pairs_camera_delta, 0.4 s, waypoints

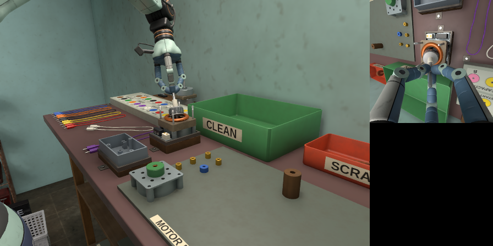R -37 -100 771, 17 98 -14, -4 14 99, 1, tips 0 -10 145, 6 4 144, -7 5 144. Base. Camera 300, -5 -95 -31

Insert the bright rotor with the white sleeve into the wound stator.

position x=+1 y=+1 z=-4 rotation rx=+2.5 ry=-0.8 rz=+0.3 grip=-1 thumb thumb_x=+0 thumb_y=+15 thumb_z=-9 index index_x=-15 index_y=-9 index_z=-11 middle middle_x=+14 middle_y=-13 middle_z=-11
